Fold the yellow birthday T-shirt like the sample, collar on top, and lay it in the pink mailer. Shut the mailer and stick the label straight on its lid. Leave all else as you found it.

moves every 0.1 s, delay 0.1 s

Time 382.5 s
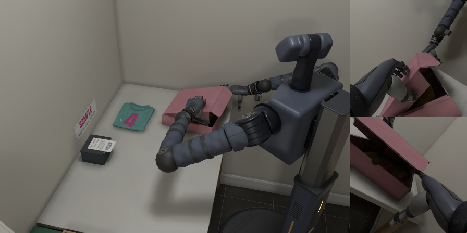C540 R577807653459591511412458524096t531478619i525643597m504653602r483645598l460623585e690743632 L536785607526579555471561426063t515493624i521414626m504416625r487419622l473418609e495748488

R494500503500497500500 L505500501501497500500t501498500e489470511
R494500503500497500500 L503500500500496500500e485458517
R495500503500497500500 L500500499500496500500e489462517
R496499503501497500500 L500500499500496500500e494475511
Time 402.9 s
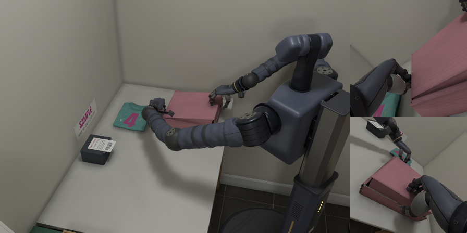C540 R559790624484599505406483529046t515517624i521577625m504579625r488578622l473580609e659717646 L487805630517589543486545412000t513460623i522452625m504450625r487449622l473447609e504753519

R501503500498500493500
R502506499498500494500
R501506499499500496500m500498500
R501506499499500498500m500497500
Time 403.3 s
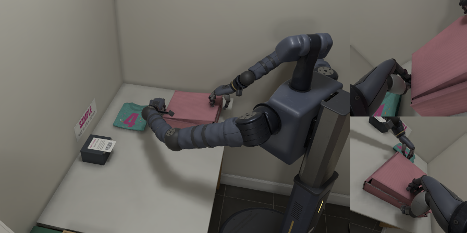C540 R560791624492600503405492530046t515517624i521577625m505578625r488578622l473580609e655715646 L487805630517589543486545412000t513460623i522452625m504450625r487449622l473447609e503753519

R501504500
hold
Rm499499500
Rm499499500
R500501500
R500503500
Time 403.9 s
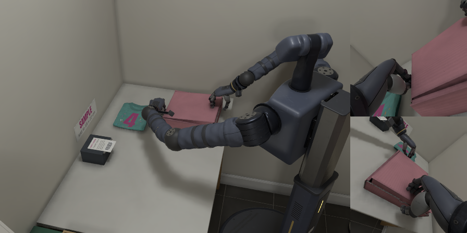C540 R560792624493600502405493530045t515517624i521577625m504577625r488578622l473580609e655715646 L487804630517589543486546412000t513460623i522452625m504450625r487449622l473447609e504753519

R500504500
R501504500
R501504500m500501500
R500505500
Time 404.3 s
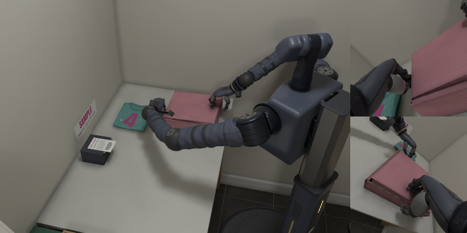C540 R560794624493600502405493530045t515517624i521577625m504576625r488578622l473580609e655717646 L487805630517589543486546412000t513460623i522452625m504450625r487449622l473447609e504753519

R500504500
R500504500
R500505500
R500505500
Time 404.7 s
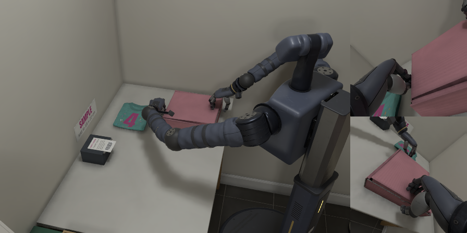C540 R560796624493600502405493530045t515517624i521577625m504576625r488578622l473580609e655718646 L487804630517589543486546412000t513460623i522452625m504450625r487449622l473447609e503753519

R500505500
R500505500m500502501
R500505500
R500505500
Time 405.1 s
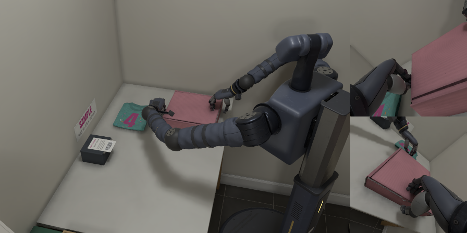C540 R560798624493600502405493530045t515517624i521577625m504577625r488578622l473580609e655719646 L487804630517589543486546412000t513460623i522452625m504450625r487449622l473447609e503753519

R500504500
R500504500
R500505500
Re497498500
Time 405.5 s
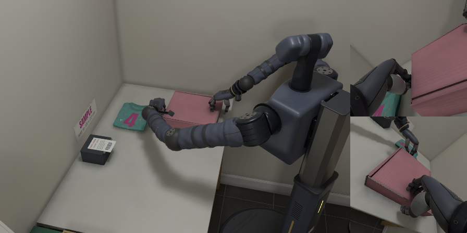C540 R560799624493600502405493530046t515517624i521577625m504577625r488578622l473580609e655720646 L487804630517589543486546412000t513460623i522452625m504450625r487449622l473447609e503753519

R501502500500500499500m501502501
hold
Lt501497499
Rt500504500i500496500m500497500r500495500l500497500 L500499500t501498499i500497500
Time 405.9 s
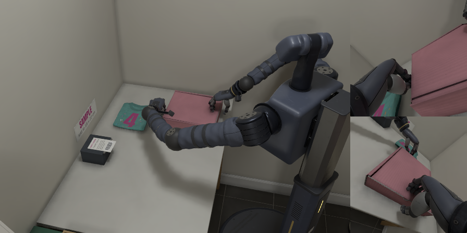C540 R560799624493600502405493530046t515517624i521577625m504577625r488578622l473580609e654719646 L487804630517589543486546412000t513460623i522452625m504450625r487449622l473447609e504752519

R500501499t500505500i500495500m500495500l500496500 L499497500t501502500i501491502m500496500r500496500l499496500
R500499499r500494500l500496500 L499494499500499501500t500511501i502485502m500491501r500492500l499489500
R501495499t500504500i500495500m500495500r500494500l500496500 L498487497501497501500t500516501i502482501m500487500r500483500l500486500
R501490500t500504500i500495500m500495500r500494500l500496500 L496480495501496501500i499489499m500486501l500489500
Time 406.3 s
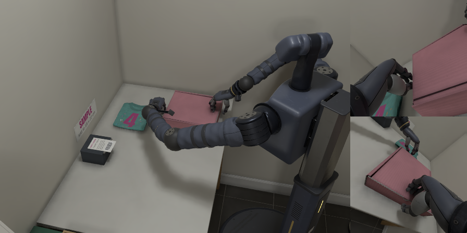C540 R560799624494600502405493530036t515521624i521572625m504572625r488571622l473575609e654719646 L487802629515589544488546412013t514469624i523440627m504442625r487441622l472437609e502751516

R500485500t500504500i500495500m500495500r500494500l500496500 L494473492502495502500t501507500i498491499m500490500l501492500
R499482500t500504500i500495500m500495500r500494500l500495500 L493469490503493502500
R499483500500499500500t500504500i500495500m500495500r500494500l500495500 L491473485503491503500
R499486501500498500500t500504500i500495500m500495500r500494500l500495500 L490478482504489503500
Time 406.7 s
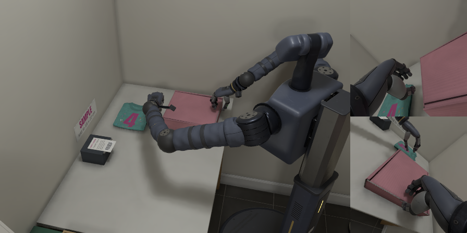C540 R560792624493600502405493529025t515526624i521566625m504566625r488563622l472570609e655714646 L483790625507587548495549413029t515476624i521431626m504432625r487431622l473430609e495743506

R499491501t500505500i500495500m500495500r500494500l500495500 L492485483504490503500t500499500
R498494502500499500500t500505500i500495500m500495500r500494500l500495500 L495491486503492502500i500501499
R498495503500498500500t500505500i500495500m500495500r500494499l500494500 L497494489503493502500
R497495504500498500500t500505500i500495500m500495500r500494499l500494500 L497494488503493502500t500499501
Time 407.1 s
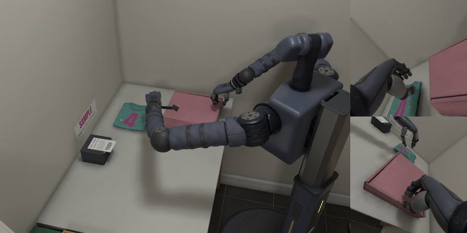C540 R559788624494600502404493527013t515532625i521560626m504560625r488555622l472563609e656712646 L480785619497584553505554416028t515475624i521432625m504432625r487431622l473430609e490731498

R496495505500498500500t499505500i500494500m500495500l500494500 L494493481503491503500
R495495505500498499500t499505500i500494500m500495500r500497500l500494500 L491493476504489503500
R494494507500497499500t500505500i500494500m500495500l500494500 L489494472504488504500e497481483
R492493508500497500500t500505500m500495500e494487499 L490496470504487504500e499490478
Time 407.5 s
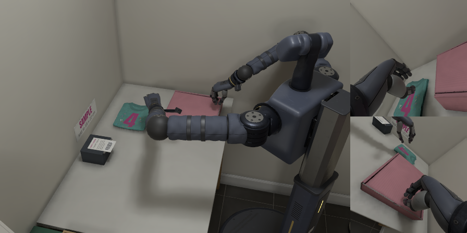C540 R557786627494600502403494523001t515538625i521553626m504553626r488551621l472555610e654709646 L476781610484580557515559421027t515474625i521432625m504432625r487431622l473430609e488716494

R492494510500497500500t500505500e492487499 L490496469504486504500e499498474
R491495511500497500500t500505498i500496498m500499499 L490495470504486504500e501505472
R492498511500497499500t501510497i499494498m500497499 L491498470504487504500e501505477
R491497510500497500500t501513495i499492497m500497498 L490497472505487505500
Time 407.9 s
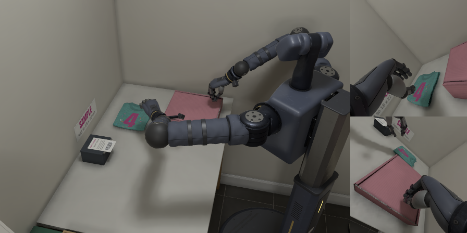C540 R554784632495600501402495519000t515542624i521551626m504551625r488551621l472553609e651704646 L471779596467575557527566430027t515474625i521432625m504432625r487431622l473430609e488716483

R492498510500497500500t501504499i500497499m500499500 L491500474505487504500
R492497510500497499500t501503499 L491500475505487504500
R492498509500496499500 L492502475505486504500
R491498509500496500500 L492504476505486504500
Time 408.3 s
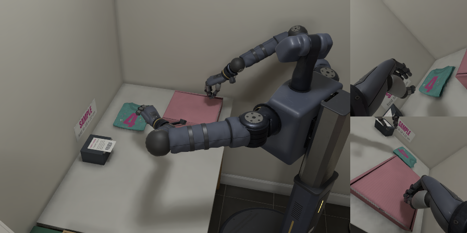C540 R550783636496600501401496514000t515542624i522551626m504550625r488551621l472553609e647702645 L467779584451568554536573442027t515474625i521432625m504432625r487431622l473430609e489720477

R492499510500496500500 L492506477505487505500
R492499511500496499500 L492508477505487505500e501509500
R491498511500497499500e493503500 L492509476505486504500e501509503
R491498511500497500500e496509501 L492510477504486504500
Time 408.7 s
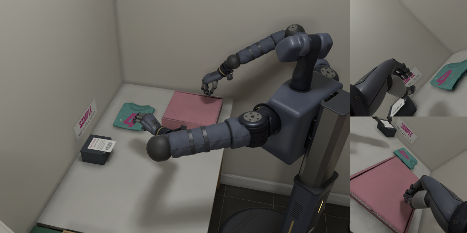C540 R546782640497600500400497508000t515542624i522551626m504550625r488551621l472553609e644701645 L462782574436561548542579456027t515474625i521432625m504432625r487431622l473430609e489724476

R491500511500496500500 L492511479504487504500
R489499511500496499500 L491512480505487504500
R488499512500496499500 L489513481505486504500
R488500513500496499500 L487514482505486504500
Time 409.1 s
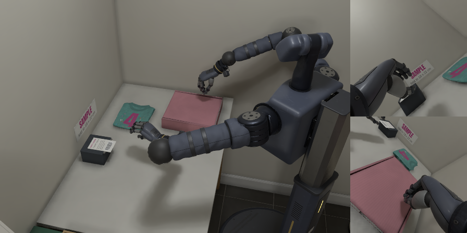C540 R542782645498600500400498502000t515542624i522551626m504550625r488551621l472553609e641705645 L458786564424553538545584470027t515474625i521432625m504432625r487431622l473430609e490731479

R486500515500496500500 L485514484505486505500
R484500517500495500500 L482514486504487505500e502514516
R482501518500494499500 L478516489503489503500
R480502518501493499500 L473517491503492502500
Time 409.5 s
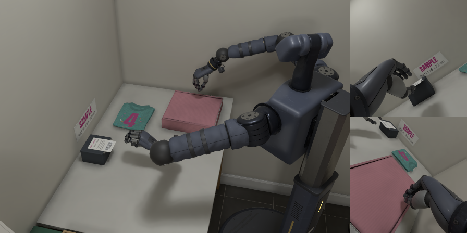C540 R535782652499600499400499495000t515542624i522551626m504550625r488551621l472553609e634712644 L449793557415546526543589484027t515474625i521432625m504432625r487431622l473430609e491737485

R482502515501494499500 L474515493502494502500
R485502512500496499500 L479512495501496501500
R490501509500497500500m500499499 L486507497501498500500
R495501505 L492504498501499500500
